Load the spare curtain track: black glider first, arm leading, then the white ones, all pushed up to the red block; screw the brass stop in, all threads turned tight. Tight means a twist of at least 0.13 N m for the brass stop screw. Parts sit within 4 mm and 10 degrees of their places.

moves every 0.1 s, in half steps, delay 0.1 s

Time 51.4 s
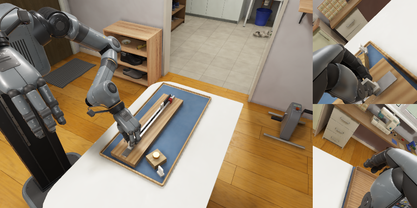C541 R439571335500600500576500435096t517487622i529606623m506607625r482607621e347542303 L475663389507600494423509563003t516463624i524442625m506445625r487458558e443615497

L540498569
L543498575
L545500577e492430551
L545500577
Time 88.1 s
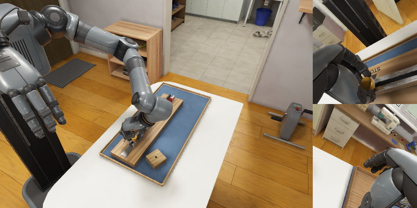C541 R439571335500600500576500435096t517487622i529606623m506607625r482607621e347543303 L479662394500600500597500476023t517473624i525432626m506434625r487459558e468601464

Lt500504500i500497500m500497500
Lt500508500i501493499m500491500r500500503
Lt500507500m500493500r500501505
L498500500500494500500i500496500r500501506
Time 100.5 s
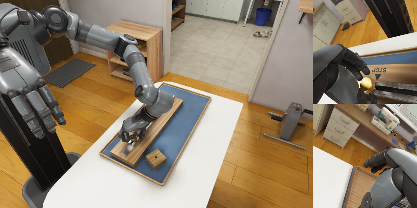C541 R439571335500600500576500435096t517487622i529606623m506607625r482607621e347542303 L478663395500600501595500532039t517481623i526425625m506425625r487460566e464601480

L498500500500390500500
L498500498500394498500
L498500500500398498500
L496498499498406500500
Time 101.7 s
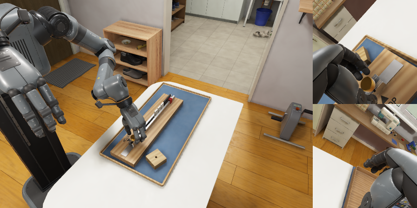C541 R439571335500600500576500435096t517487622i529606623m506607625r482607621e347542303 L477662394499600499417500556039t517481623i526425625m506425625r487460566e431626493

L501498496502388498500
L499500496502390498500
L498500498502390500500t500499501i500503500m500502500e476536375
L498498498502406500500t500494501i499508500m500508500e473524385
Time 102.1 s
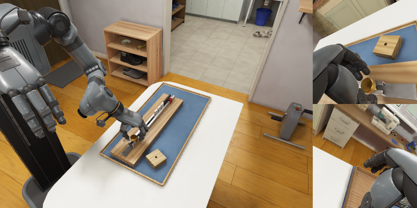C541 R439571335500600500576500435096t517487622i529606623m506607625r482607621e347542303 L478662393500600499401500487039t517481623i526425625m506425625r487460566e425636475

L500498498504426499500t500492500i499506500m500508500e435522379
L498502500504440501500t500495499i500503499m500503499r500500499e411514378
L494502499504464503500t500499500i500503500m500502500r500500501e437502420
L496502499502488500500t500499500i500502500
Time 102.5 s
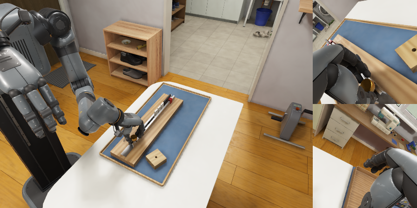C541 R439571335500600500576500435096t517487622i529606623m506607625r482607621e347542303 L478661393500600499427499431026t517475624i525432625m506432624r487460566e410641446

Lt501496499i500503499m500503499r500500499
Lt501494499i500504499m500503499r500500497
Lt501494499i500504499m500503499
Lt500494499i500503500r500500497
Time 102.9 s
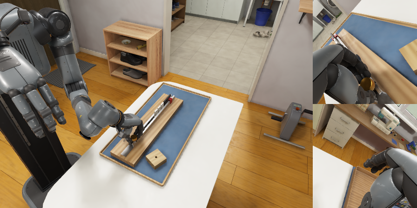C541 R440571335500600500576500435096t517487622i529606623m506607625r482607621e347542303 L478662393500600500429500430022t517473623i525434624m506435624r487460565e410641446

L498498500500516500500m500502500r500500497
L500498502500558500500r500500497
L501498504498594500500i500505499m500503499r500500497e510506609
L499498504498610500500t501494499r500500497e525494633
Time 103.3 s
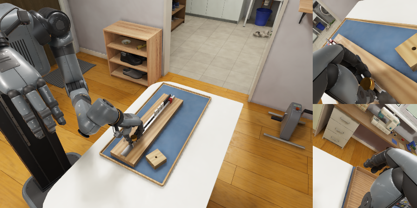C541 R439571335500600500576500435096t517487622i529606623m506607625r482607621e347542303 L478662393500600500412500453021t517473623i525434625m506435624r487460561e411642458

L499500504498612500500
L499500504498612502500e530468624
L499500504498612502500t499494499r500499499
L499500504498610502500
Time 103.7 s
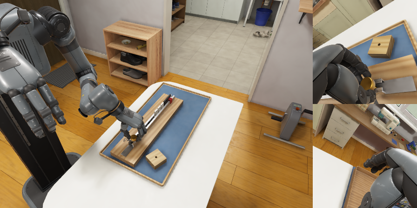C541 R439571335500600500576500435096t517487622i529606623m506607625r482607621e347542303 L477662393500600501406500533021t518472624i525434625m506436624r487460559e418636484

L501500504498610502500e567430591
L501500504498612502500
L502498502498612502500
L504500503498612502500
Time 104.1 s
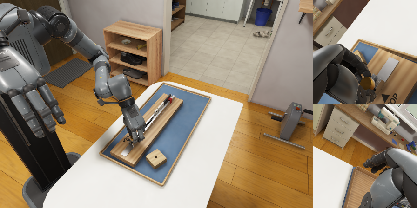C541 R439571335500600500576500435096t517487622i529606623m506607625r482607621e347542303 L477663394500600501451499587021t517472624i525433625m506435624r487459558e430624497

L504500503498612502500e590430493
L504498503498610502500
L504498501497610504500
L504498501499612504500
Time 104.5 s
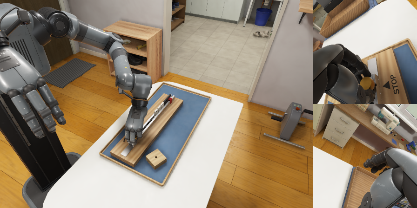C541 R439571335500600500576500435096t517487622i529606623m506607625r482607621e347542303 L478663395501600500539499592021t516471623i525433625m506435624r487459558e452608494

L504498499500612502500
L502498498500612502500
L500498498500612502500
L500498498500612500500e538482409
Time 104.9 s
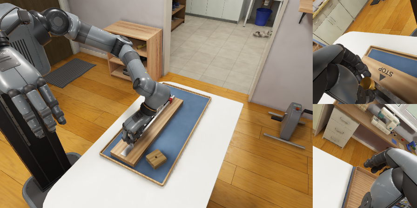C541 R439571335500600500576500435096t517487622i529606623m506607625r482607621e347542303 L478663395500600500590500543021t516471623i525433625m506435624r487459558e461607480

L500498498500596500500t501497499i500503499m500502499e537466429
L500498498500560500500t500499500i500501500m500501500e527466457
L500496500500526500500t500501500i500499500m500499500
L500498500i500498500m500498500
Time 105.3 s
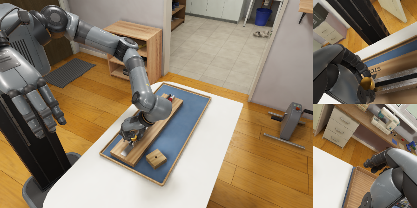C541 R439571335500600500576500435096t517487622i529606623m506607625r482607621e347542303 L478663395500600500597500476022t517473624i525433625m506435624r487459558e468601465

Lt500502500i500498500m500497500
Lt500503500i500497500m500497500
Lt500507500i501493500m500492500r500501502
Lt500507500m500494500r500501505
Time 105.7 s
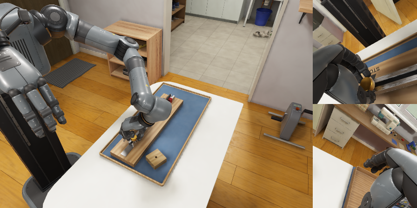C541 R439571335500600500576500435096t517487622i529606623m506607625r482607621e347542303 L478663395500600500597500475027t517474624i526431625m506432624r487459558e468601465

Li500496500m500495500r500501506
L500500502500472500500r500500506
L498500502500428500500
L497498504500400500500e484494582
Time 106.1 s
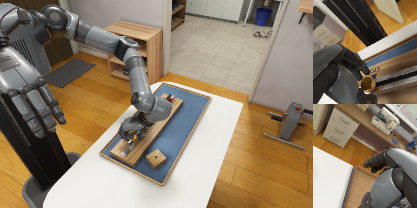C541 R439571335500600500576500435096t517487622i529606623m506607625r482607621e347542303 L478663395500600500598500482039t516481624i526425625m506425624r487460564e468601466

L499498506500392500500r500500501
L499498504500390500500
L498500502500390500500
L498500500500392500500
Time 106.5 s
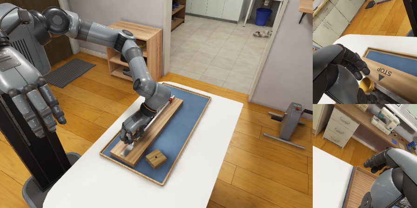C541 R439571335500600500576500435096t517487622i529606623m506607625r482607621e347542303 L478663395501600501577499564040t516481624i526425625m506425624r487460566e461599489

L498500500500398500500
L498500500500404500500
L496498497498412500500
L496498497498416498500e453534533
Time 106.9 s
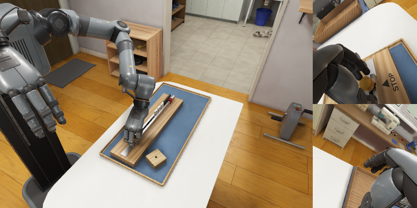C541 R439571335500600500576500435096t517487622i529606623m506607625r482607621e347542303 L477663395500600501514499599040t516481624i526425625m506425624r487460566e454596502

L497498495498412498500
L498500498500402498500
L500498498500396498500
L500498498500392498500
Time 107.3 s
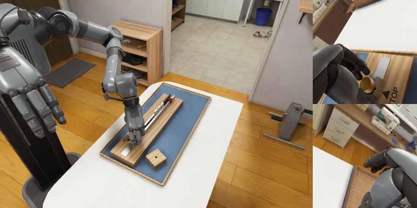C541 R439571335500600500576500435096t517487622i529606623m506607625r482607621e347543303 L477663395499600501458499591040t516481624i526425625m506425624r487460566e444608504

L500500498500390498500
L501500496500388498500
L499500496502388498500
L499500496504390499500
